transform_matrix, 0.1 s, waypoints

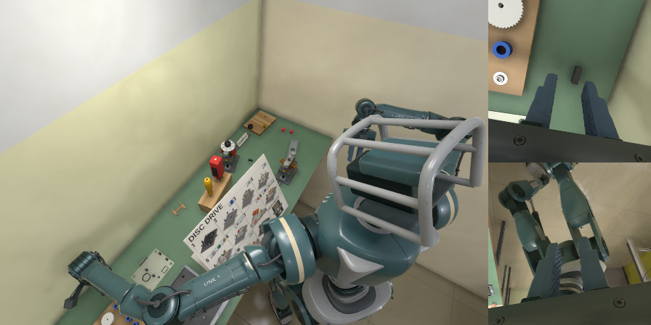R 322 -235 195, -47 18 -87, -36 -93 0, 20. L 193 803 51, -5 21 -98, 76 64 10, 28. Base. Camera -100 368 958, 57 -18 -80, -31 -95 -1
right matrix: 0.808 -0.362 -0.465 0.322 -0.312 -0.932 0.184 -0.235 -0.500 -0.004 -0.866 0.195; gripper: 0.020
left matrix: -0.649 0.759 -0.046 0.193 0.737 0.643 0.206 0.803 0.186 0.099 -0.978 0.051; gripper: 0.028
base: 0.000 0.000 0.000

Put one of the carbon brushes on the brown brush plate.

right matrix: 0.808 -0.362 -0.465 0.321 -0.312 -0.932 0.183 -0.235 -0.500 -0.003 -0.866 0.195
left matrix: -0.656 0.753 -0.052 0.195 0.729 0.650 0.215 0.806 0.195 0.103 -0.975 0.046
